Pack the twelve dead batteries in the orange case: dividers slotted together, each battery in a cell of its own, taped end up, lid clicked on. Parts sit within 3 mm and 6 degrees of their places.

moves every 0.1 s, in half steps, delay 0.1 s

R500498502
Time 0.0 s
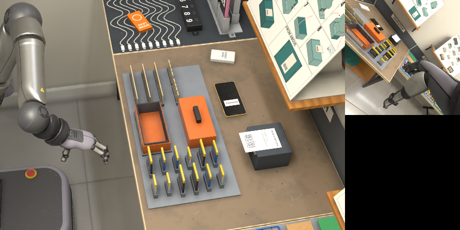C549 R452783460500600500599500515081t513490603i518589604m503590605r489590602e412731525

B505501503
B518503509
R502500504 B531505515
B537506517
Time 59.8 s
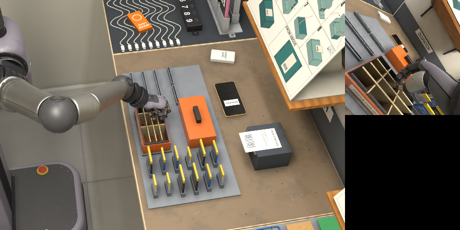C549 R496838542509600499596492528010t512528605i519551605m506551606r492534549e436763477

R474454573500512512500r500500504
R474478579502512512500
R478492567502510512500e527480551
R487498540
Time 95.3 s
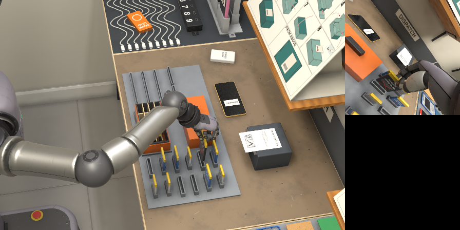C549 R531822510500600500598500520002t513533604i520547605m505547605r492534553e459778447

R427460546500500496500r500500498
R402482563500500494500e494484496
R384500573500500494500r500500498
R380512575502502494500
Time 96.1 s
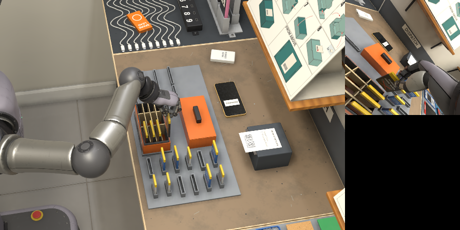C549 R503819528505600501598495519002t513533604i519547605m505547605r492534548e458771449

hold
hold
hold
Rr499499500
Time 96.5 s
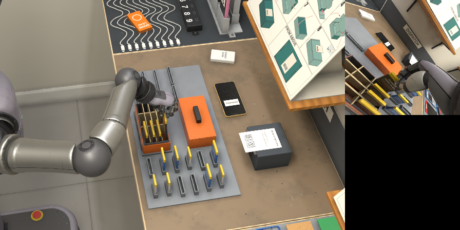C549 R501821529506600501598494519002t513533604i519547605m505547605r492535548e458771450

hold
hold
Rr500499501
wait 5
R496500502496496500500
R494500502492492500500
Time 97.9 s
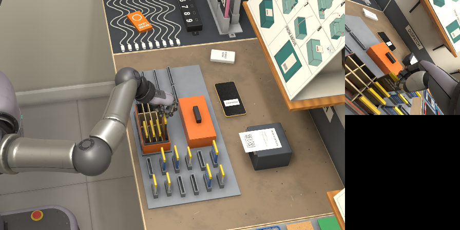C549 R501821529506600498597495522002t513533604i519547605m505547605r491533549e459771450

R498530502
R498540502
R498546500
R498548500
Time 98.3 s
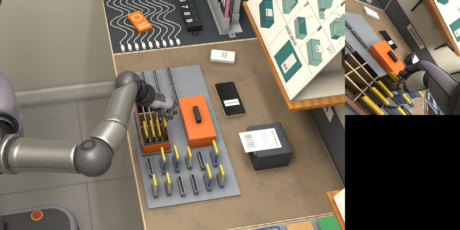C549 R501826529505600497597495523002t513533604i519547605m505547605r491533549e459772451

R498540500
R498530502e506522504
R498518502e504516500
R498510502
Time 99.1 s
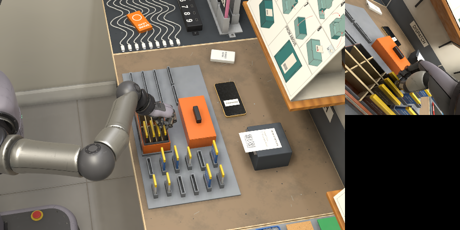C549 R501834529505600498597495522002t513533604i519547605m505547605r491533549e460777451

Rt500501500
Rt500501500i499502500m501502500
Rt500501500i499502500m501502500
Ri500502500m501502500
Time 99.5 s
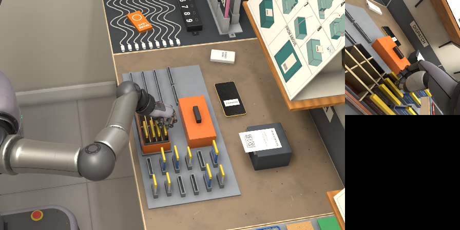C549 R501834529505600498597495522005t512532605i519550606m505550605r491532549e460777451

Ri501502500m500502500
Ri501502500m500502500
Rm499501500
Ri499501500
hold
Rm499500500
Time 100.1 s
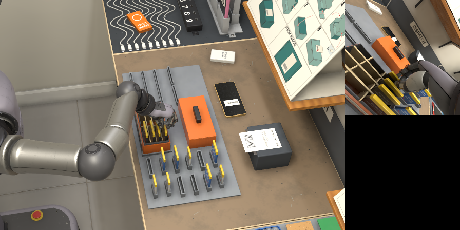C549 R501834529506600498597495522007t512533605i519553606m505552605r491532549e460777451

hold
Ri499500500
Rm499500500
R498492502
R498476502
R498470500
R498474500
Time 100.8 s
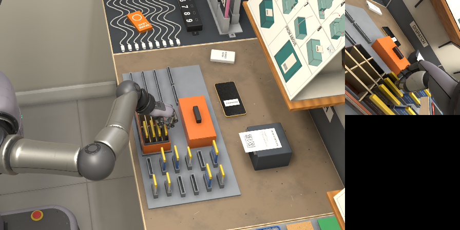C549 R501833529506600498597495522007t512533605i518553606m503552605r491532549e460776451

R498486488
R499494466500502502500
R500498430502502506500
R499500394504504508500
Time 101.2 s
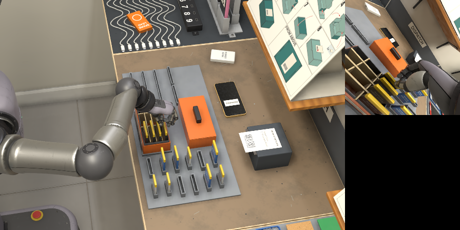C549 R501830527505600497597495522007t512533605i518553606m503552605r491532549e459775449

R499504382504504508500e453516391
R499512394
R498516426502502504500
hold
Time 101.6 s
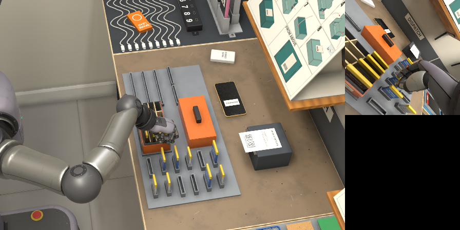C549 R501831508501600500598499520007t512533605i518553606m503552605r491532549e451777431

hold
hold
hold
hold
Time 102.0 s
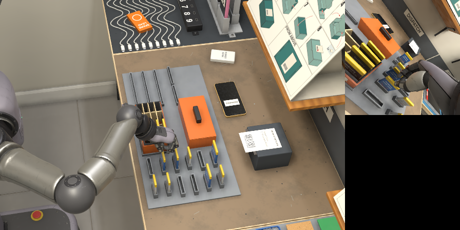C549 R501833505500600500598500520007t512533605i518553606m503552605r491532549e451778429

hold
hold
hold
R498508500t500494500i502499500m502500500r501501505
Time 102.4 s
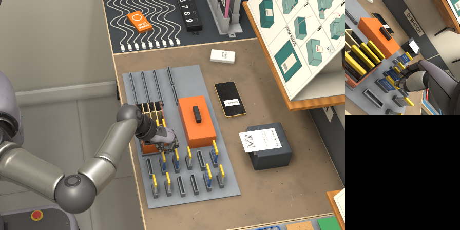C549 R501833505500600500598500520007t512533605i518553606m503552605r491532549e451778429

R500518500
R500526500i502499500
R500526502r500501503
R498520502
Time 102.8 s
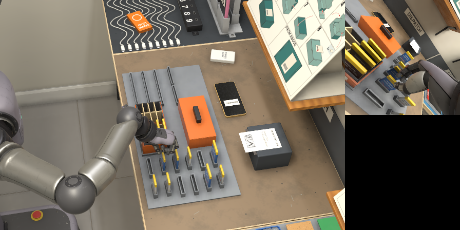C549 R501835504500600500598500520012t512527605i520552606m505552605r492533553e451779430

R498510502498500500500
hold
hold
hold
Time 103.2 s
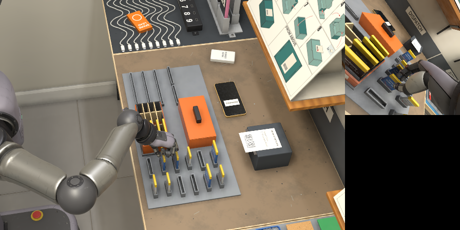C549 R501837504500600500598500520012t512527605i520552606m505552605r492534555e451779430

Rt500506500i500494500m500495500
hold
Rt500506500i500494500m500494500
Rt500506500i500493500m500494500
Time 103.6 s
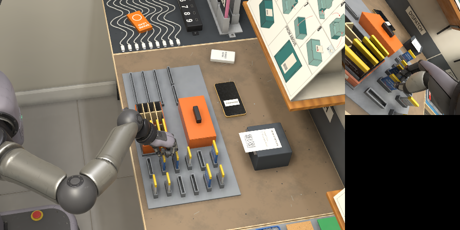C549 R501837504500600500598500520006t512530605i520548606m505549606r492534555e451779430

R498488502t501503499i500498499m500499499
R498468502t501507497i499497498m500498498
R498434502t502512495i498495497m500496497r500500498
R498396502e488466494
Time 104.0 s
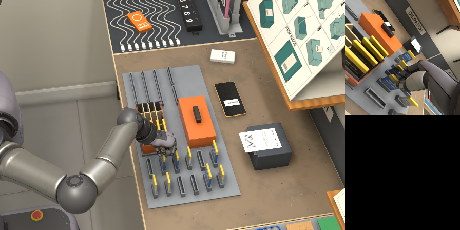C549 R501836504500600500598500520003t512531605i521546606m505547606r492534555e451779430

R492372512r500500497
R485364530t501510497
R470384563500500498500r500500498
R454418595500500496500r500500498
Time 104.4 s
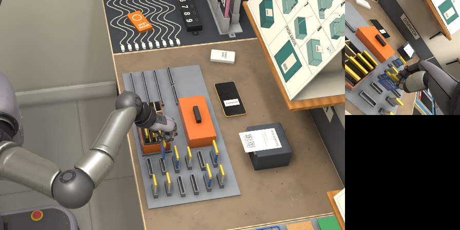C549 R500818506500600500598500520002t512532604i520546605m506547605r492534552e450772430

R441454620500500494500
R435480630502500494500r500500498e533468601
R437494628502500494500
R441500618502502494500r500500498
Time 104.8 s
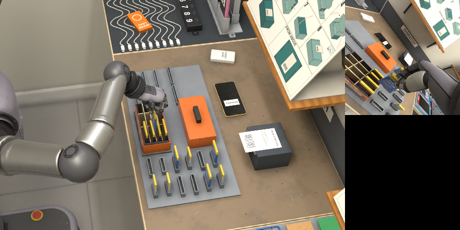C549 R492807523503600500598497520002t512532605i520546605m506547605r492534550e453763443

R454504591
R469510559
R485530526m499495498r500501499
R494562508
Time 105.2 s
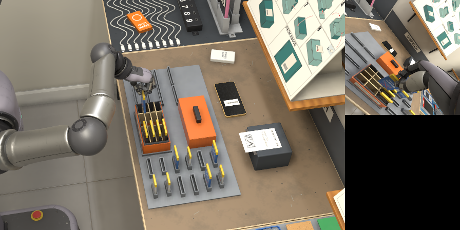C549 R484808539506600500598494519002t512532605i520546605m506547605r492534548e456761458

R498580502
R498578502
R498556502r499501499e512528504
hold
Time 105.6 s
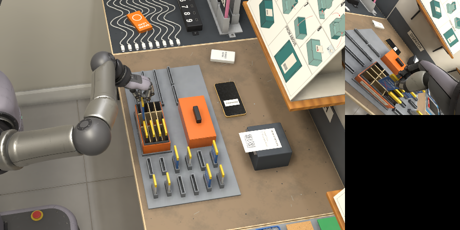C549 R484819540505600501598495519002t512532605i520546605m505547605r492535548e458764460

hold
hold
hold
Rr500499501
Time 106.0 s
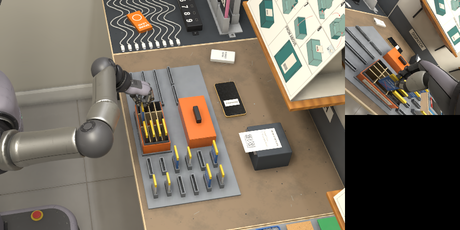C549 R484823540506600501598494519002t512532605i520546605m505547605r491535547e459767461

hold
hold
Rr500499500
Rr500499500
R498500500
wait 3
R498502502498502500500
R500506502498504500500
R500512502
R500520500
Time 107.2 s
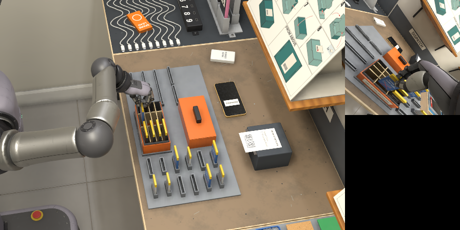C549 R484823540505600500598495518002t512532605i520546605m505547605r491534548e459767461

R498530500
R498540500
R498546502
R498548502
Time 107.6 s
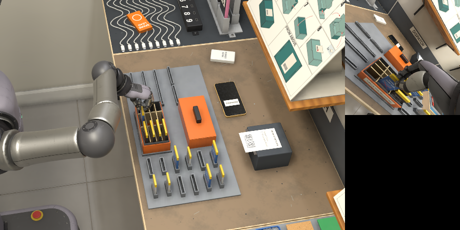C549 R484828540505600500598495517002t512532605i520546605m505547605r491534548e460768462

R498542502
R498530500
R498518500
R498510500
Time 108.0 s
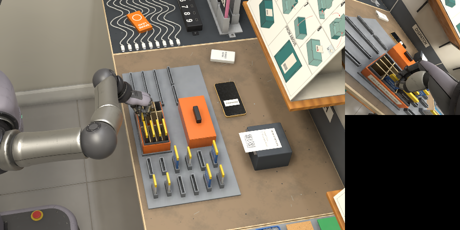C549 R484835540505600500598495517002t512532605i520546605m505547605r491534548e461772463

hold
hold
hold
Rt501500500i500502500m500502500r500499501
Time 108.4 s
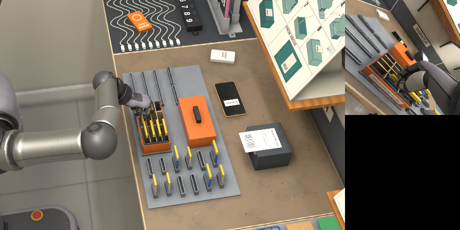C549 R484836540505600500598495517002t512532605i520546605m505547605r491534548e461772463

Rt501500500
Rt500501500m501502500
Rt500501500i500502500m501502500r500499501
hold
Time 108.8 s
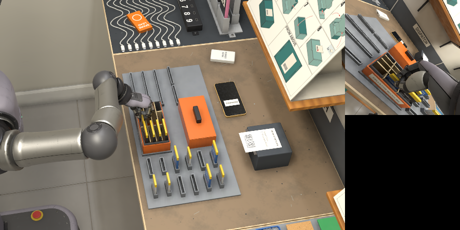C549 R484836540505600500598495517005t513532605i520549606m506549606r491533549e461772463

Ri500502500m500502500
Ri500502500
hold
Ri499501500m499500500
Rm499501500
hold
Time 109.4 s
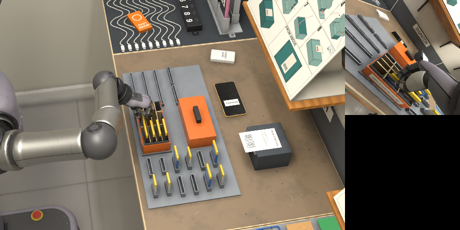C549 R484836540505600500598495517007t513532605i520552606m506551606r491532549e461772463

Ri499500500m499501500
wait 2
R498478502i499500500m499500500
R500456500e494484492
R508436490e491480478
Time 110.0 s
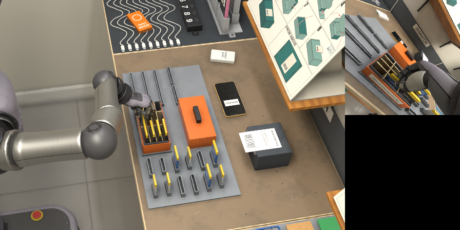C549 R484835540505600500598495517007t513532605i518552606m504552606r491532549e461772463

R519436473500500502500e489480462
R543452445e486488436
R566476416500498504500e482500414
R583490396500498504500e477512401
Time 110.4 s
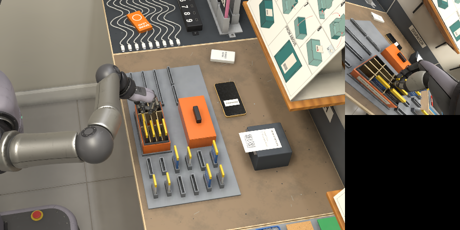C549 R490825533504600500598496517007t513532605i518552606m504552606r491532549e459769454

R589500388500496506500e476520405
R589510388e474526413
R585522394500496504500e476530427
R568536414e483530448
